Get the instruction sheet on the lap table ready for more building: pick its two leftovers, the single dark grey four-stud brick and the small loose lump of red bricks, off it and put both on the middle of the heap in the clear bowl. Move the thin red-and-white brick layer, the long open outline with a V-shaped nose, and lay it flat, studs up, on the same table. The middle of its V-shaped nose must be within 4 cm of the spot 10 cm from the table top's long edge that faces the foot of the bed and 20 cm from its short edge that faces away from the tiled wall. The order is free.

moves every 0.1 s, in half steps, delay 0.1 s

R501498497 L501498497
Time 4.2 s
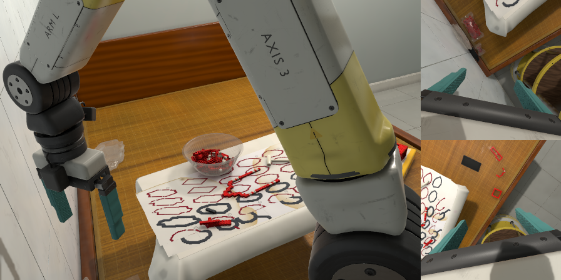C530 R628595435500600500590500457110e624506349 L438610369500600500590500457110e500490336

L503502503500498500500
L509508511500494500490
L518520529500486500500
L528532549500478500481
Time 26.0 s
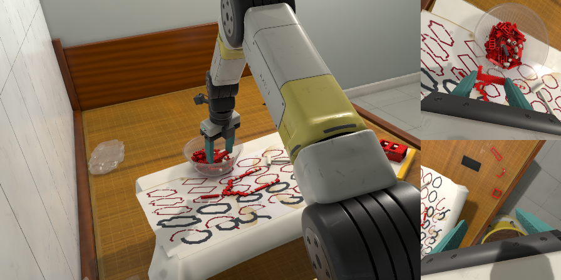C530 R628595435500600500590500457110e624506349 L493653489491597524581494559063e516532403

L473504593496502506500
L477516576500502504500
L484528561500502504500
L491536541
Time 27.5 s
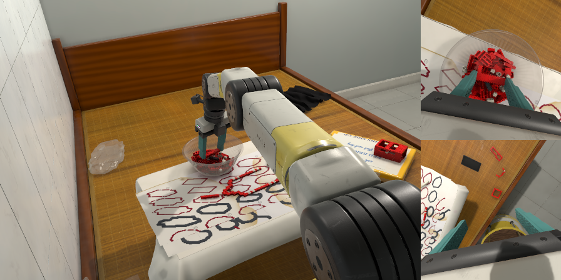C530 R628595435500600500590500457110e624506349 L486666513487597520582500557063e515578415

hold
hold
hold
L500498496500500500513
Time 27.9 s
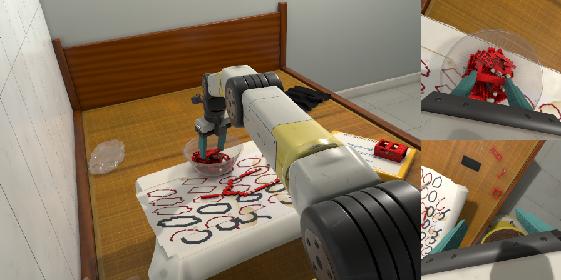C530 R628595435500600500590500457110e624506349 L486666512487597520582500557063e515576415

hold
hold
L502496495
hold
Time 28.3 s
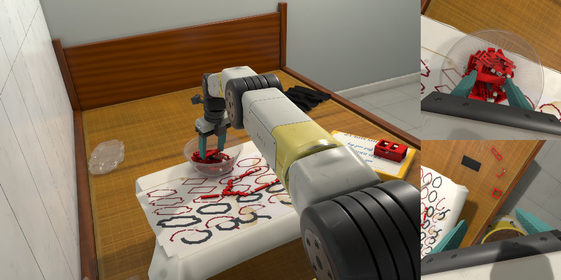C530 R628595435500600500590500457110e624506349 L486666512487597520582500557073e515577415

hold
L501494493
L500484489500494500500
L499472481499486498500
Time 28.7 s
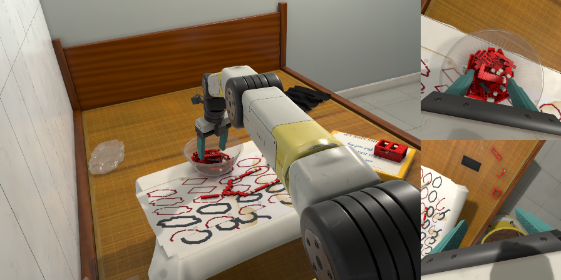C530 R628595435500600500590500457110e624505349 L486666512487597520582500557076e515576415

L501458470498476494500
L501452459497468493494
L498458447497466493500
L494470438495464493487
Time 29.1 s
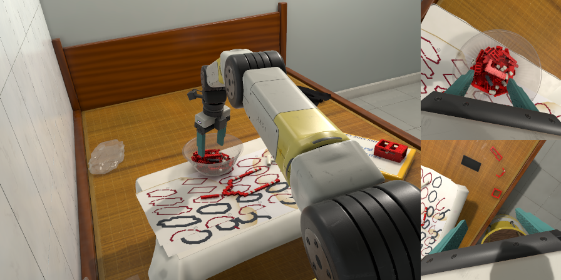C530 R628595435500600500590500457110e624506349 L486658507487598516571498570076e516563414

L496484431494464491500
L498494425496464491492
L495496424497464493500
L496500426495466493493
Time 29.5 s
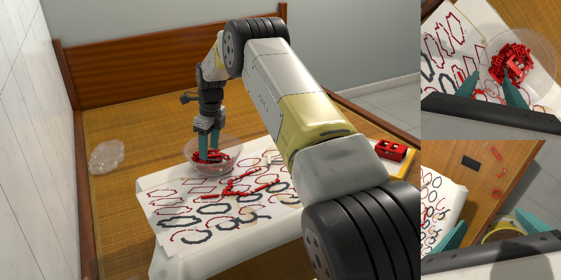C530 R628595435500600500590500457110e624506349 L485655492489599511549496587055e516547410

L496510432494466491500
L498520441494464491492
L497530450494464491500e487504499
L499542460497464493493
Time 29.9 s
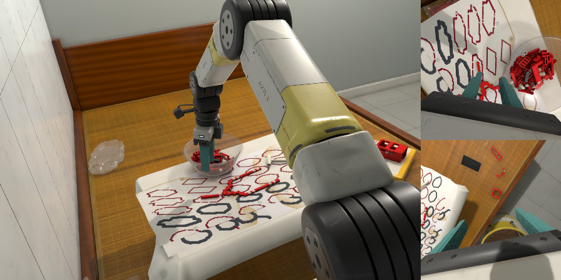C530 R628595435500600500590500457110e624506349 L484657478493600505524497597040e515539407

L501554470497466493500
L503556480497470493497
L499542487498478494500
L501524491498486496500
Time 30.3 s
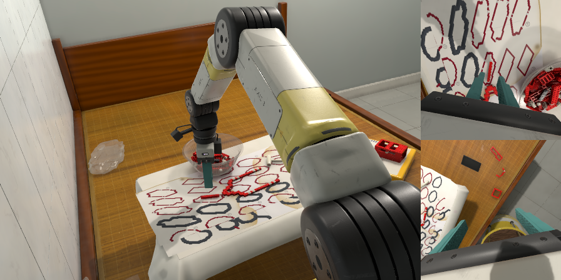C530 R628595435500600500590500457110e624506349 L484669471498600501498499600030e513544408

L502508495
L501500497500498500500
hold
hold
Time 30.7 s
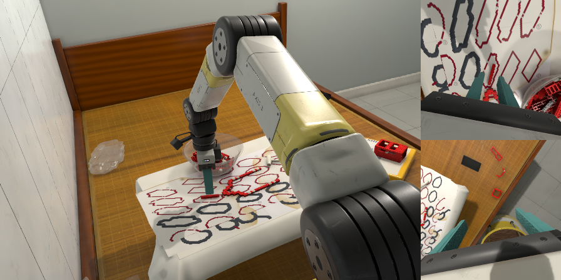C530 R628595435500600500590500457110e624506349 L484672471500600500491500600030e512547409

hold
hold
L500498500
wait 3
L502506499
L502516499500502500500
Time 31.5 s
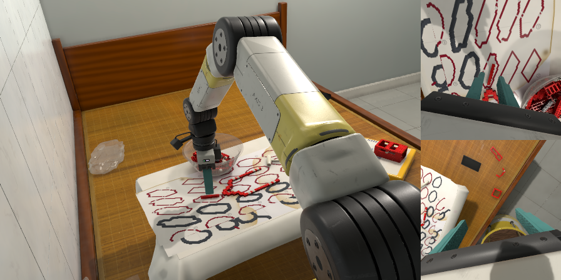C530 R628595435500600500590500457110e624506349 L484672471500600500491500600030e512547409

L502524499
L499528498500502500500
L501524497
L501518497
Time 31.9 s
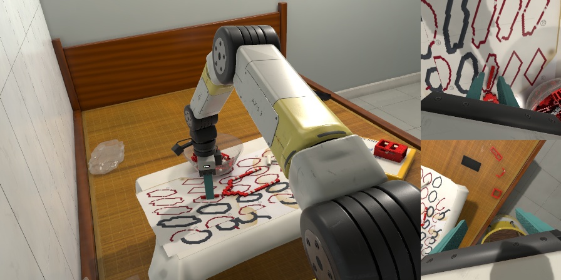C530 R628595435500600500590500457110e624506349 L484678471500600500493500600030e511551410

hold
hold
L500498500503500501470
hold
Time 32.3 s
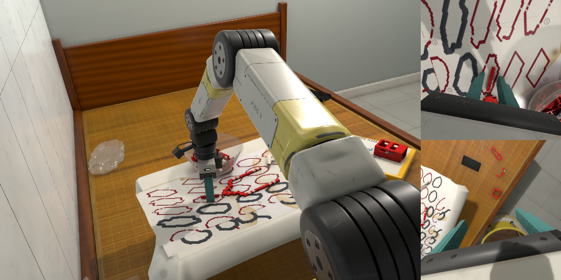C530 R628595435500600500590500457110e624506349 L484680471500600500493500600030e511553411

L501496497500500500500
hold
hold
hold
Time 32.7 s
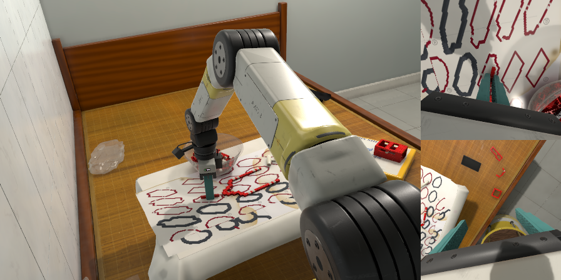C530 R628595435500600500590500457110e624506349 L484680471500600500493500600006e511553411

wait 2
L501490497
L501478497
L500458500503496501500
L500440500505494502500
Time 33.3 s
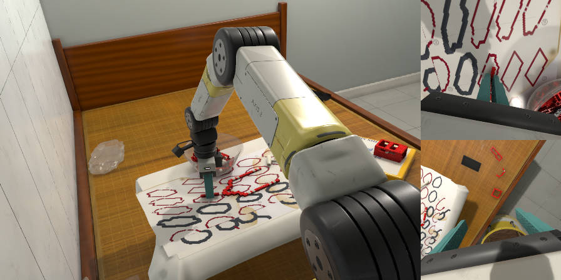C530 R628595435500600500590500457110e624506349 L484678471500600500493500600006e512551410

L501420502505494502500
L501410508505492502500
L503420535509490501500
L507438566513490501500
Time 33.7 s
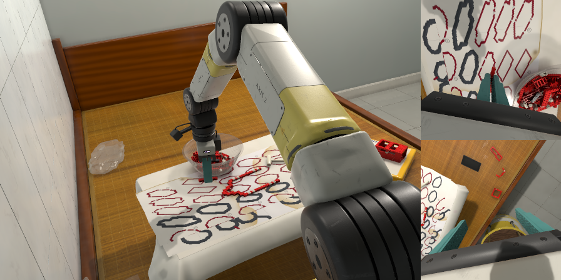C530 R628595435500600500590500457110e624506349 L484662473498600505487495599006e514539406

L507466588514490503500
L509488598514490503500
L511498601515490500500
L510500599516492502500
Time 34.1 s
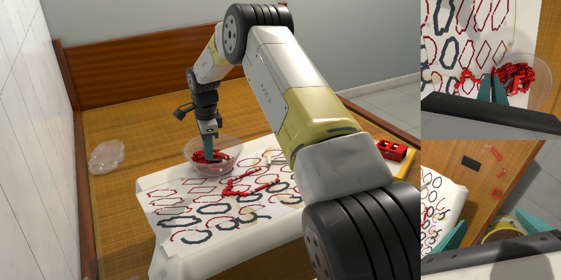C530 R628595435500600500590500457110e624506349 L485654491496599514480486597006e517544409

L507516588514494503500
L506532573512494502500
L503542544509496501500
L502542516507500501500
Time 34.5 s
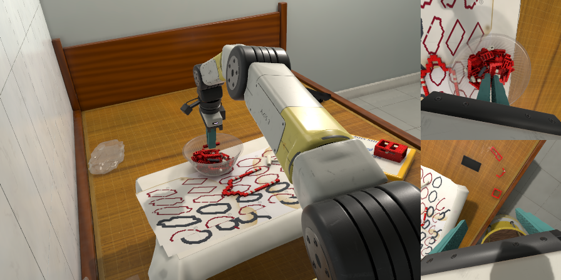C530 R628595435500600500590500457110e624505349 L487658511494597522475477594006e517566415

L502530504
L502520499
L500510496
hold
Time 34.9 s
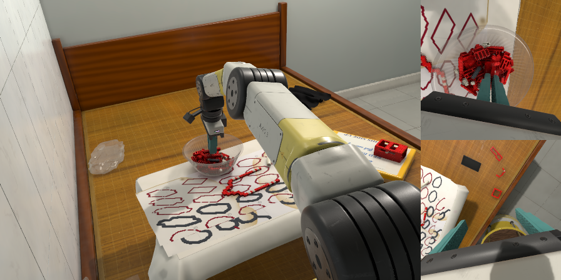C530 R628595435500600500590500457110e624505349 L487665514493597525475474593006e516574416

L500496496
hold
L500498496500500500514
hold
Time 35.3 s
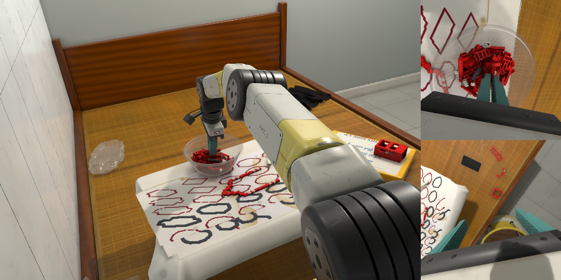C530 R628595435500600500590500457110e624505349 L487666514493597525475474593006e516574416

hold
hold
hold
hold
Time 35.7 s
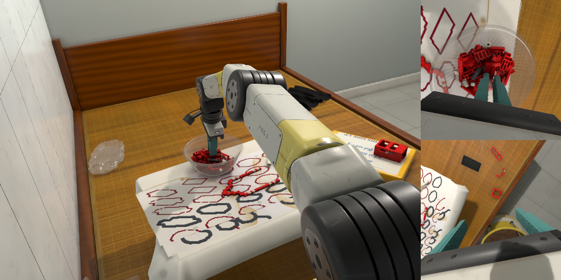C530 R628595435500600500590500457110e624506349 L487666514493597525475474593020e516574416

L502494495
L505484491500498500500
L511472485497496499500
L521454468492492497500
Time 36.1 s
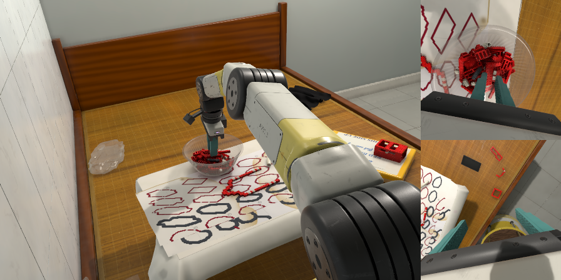C530 R628595435500600500590500457110e624506349 L487665513493597525474474593020e517572415

L531444449490490496503
L546454427487488494500
L559476411487486494506
L564492407487486494500
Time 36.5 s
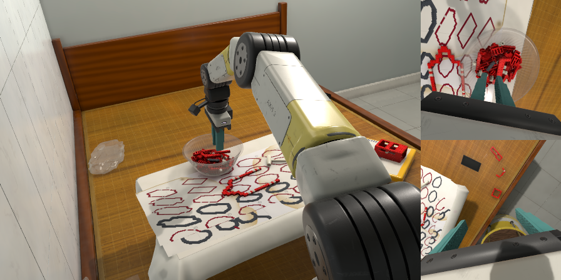C530 R628595435500600500590500457110e624506349 L494655503495598518467482593020e522554413

L563504405485488495506
L561524411485488495500
L556542419485486495500
L545558434485488495500
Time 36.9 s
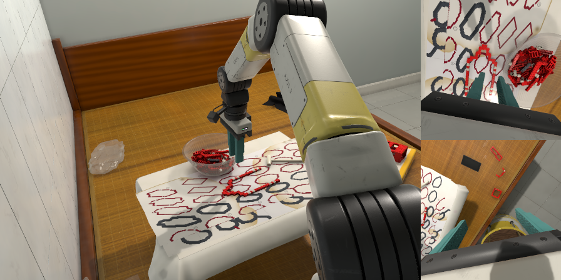C530 R628595435500600500590500457110e624506349 L508657484498600508457492590029e531538409

L534566452490492496500
L521554468495496498500
L512532482
L505512491
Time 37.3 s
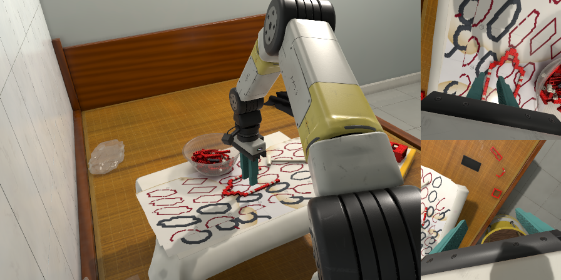C530 R628595435500600500590500457110e624506349 L516670473500600500451500587029e535542410

hold
hold
hold
L500508500
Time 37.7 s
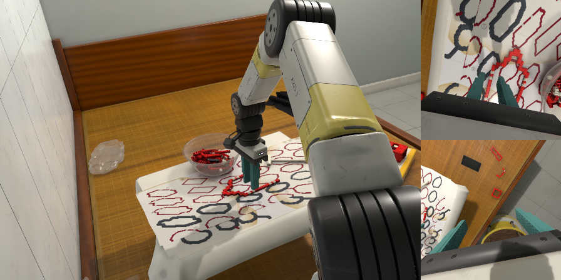C530 R628595435500600500590500457110e624506349 L516672472500600500451500587029e535543411

L500518500
L500526500
L498528501e493530509
L499526498e493526509
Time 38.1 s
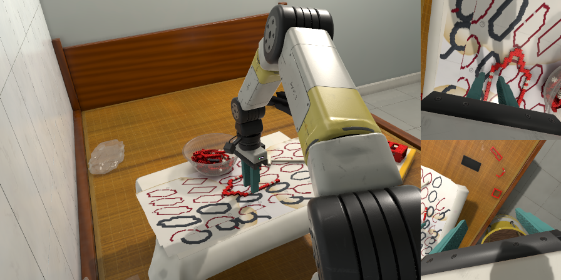C530 R628595435500600500590500457110e624506349 L516677473500600500451500587029e535546412

L499516498e499520507
L501508497e502514504
Le501508502
hold
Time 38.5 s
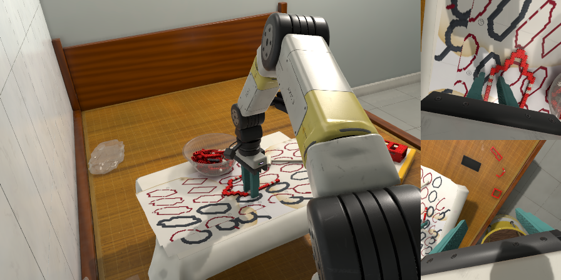C530 R628595435500600500590500457110e624506349 L516680473500600500451500587029e534549413

L501498497500500500490
L502498499500500500478
hold
hold
hold
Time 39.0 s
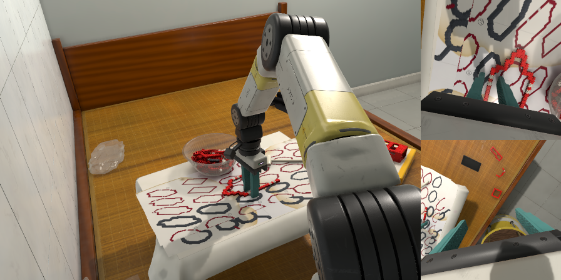C530 R628595435500600500590500457110e624506349 L516680473500600500451500587028e534549413

hold
hold
hold
L501498497500500500497
L501498497500500500505
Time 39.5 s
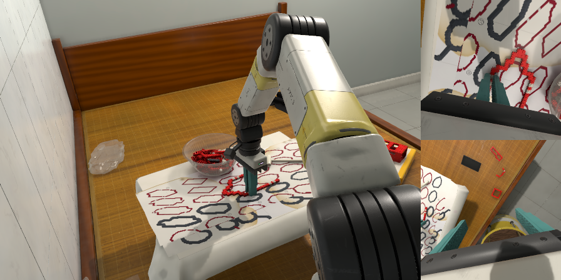C530 R628595435500600500590500457110e624506349 L516680473500600500451500587007e534549413

hold
hold
hold
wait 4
L501488497
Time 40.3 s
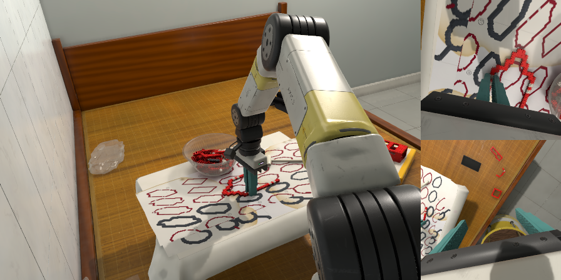C530 R628595435500600500590500457110e624506349 L516680473500600500451500587007e534549413

L507478497
L524468497
L543466495
L569476494
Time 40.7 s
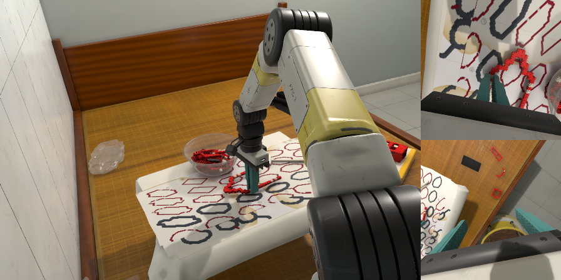C530 R628595435500600500590500457110e624506349 L518677473500600500451500587007e535546412

L591490491
L602498491
L603500493
L595502494
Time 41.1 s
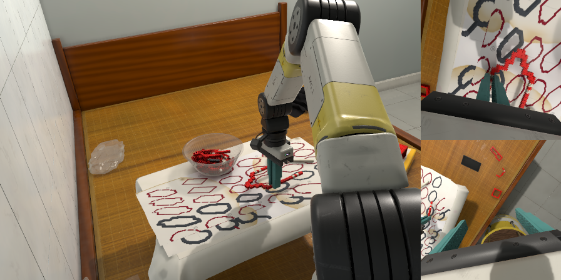C530 R628595435500600500590500457110e624506349 L537674472500600500451500587007e547543410

L581506493
L553516493
L527524498
L510524498
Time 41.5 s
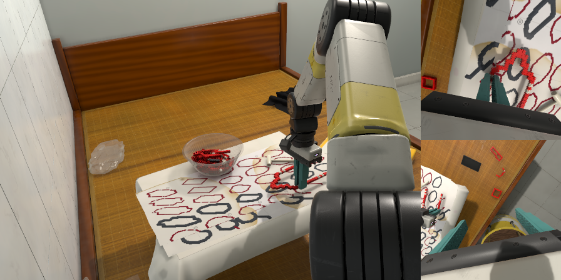C530 R628595435500600500590500457110e624506349 L554676471500600500451500587007e558544409

L503518497
hold
hold
L501498497
